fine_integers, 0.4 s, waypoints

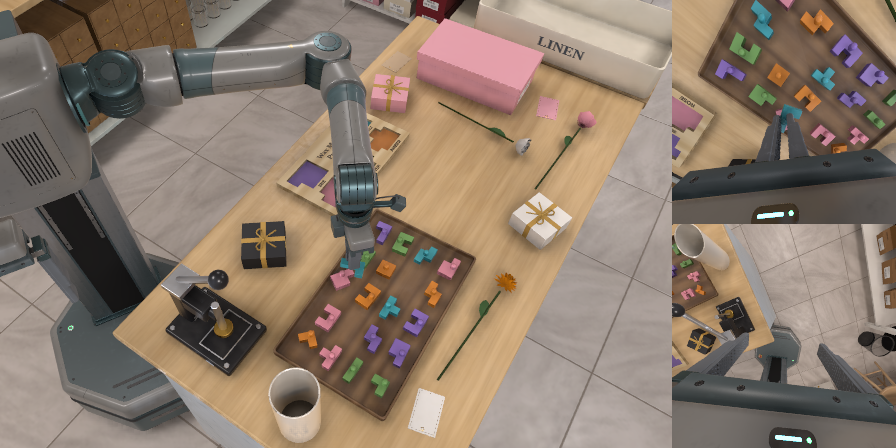R 520 2 402, 0 0 -100, 0 -100 0, 128. L 489 563 85, 1 0 -100, 97 -22 1, 12. Base. Camera 1048 244 1142, -51 25 -82, 45 89 0
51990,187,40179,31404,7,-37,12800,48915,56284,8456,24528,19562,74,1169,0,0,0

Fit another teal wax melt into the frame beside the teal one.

52008,141,40169,31416,11,-11,12800,34656,64821,8545,25627,18190,27,753,-4,-2,-2
